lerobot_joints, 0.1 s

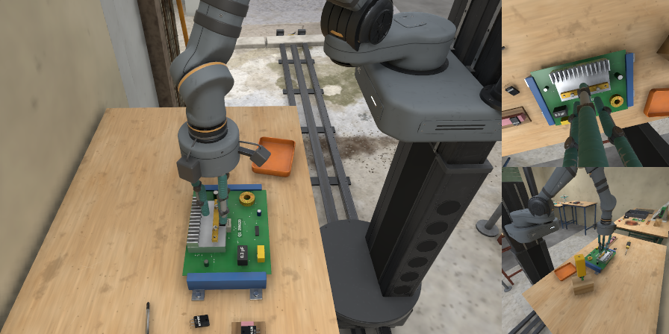R joints -18 -21 40 114 -8 30 0, 479 260 93, -1 0 -100, 50 -87 0, 33. Torso joints 810. Base. Camera 418 735 657, -1 -73 -69, -100 2 0
{"j1.pos": -17.6, "j2.pos": -20.6, "j3.pos": 40.4, "j4.pos": 113.9, "j5.pos": -7.6, "j6.pos": 30.3, "j7.pos": 0.4, "grip.pos": 25, "t1.pos": 809.6, "forward.pos": 0.0, "left.pos": 0.0, "turn_left.pos": 0.0}

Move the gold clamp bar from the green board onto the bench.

{"j1.pos": -17.2, "j2.pos": -20.8, "j3.pos": 43.5, "j4.pos": 114.3, "j5.pos": -5.9, "j6.pos": 25.8, "j7.pos": 1.0, "grip.pos": 25, "t1.pos": 809.7, "forward.pos": 0.0, "left.pos": 0.0, "turn_left.pos": 0.0}
